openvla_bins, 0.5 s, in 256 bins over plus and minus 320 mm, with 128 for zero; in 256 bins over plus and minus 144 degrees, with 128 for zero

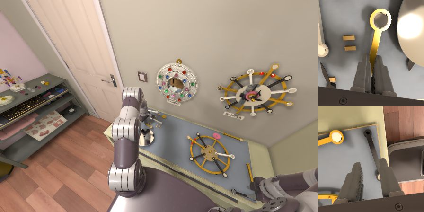R 493 463 567, 2 69 72, -41 66 -63, 30. L -123 146 931, 0 71 71, -61 56 -56, 9. Base. Camera 1607, 0 -71 -71

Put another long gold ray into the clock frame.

133 132 123 128 125 124 80 162 141 103 128 140 140 0 128 128 128
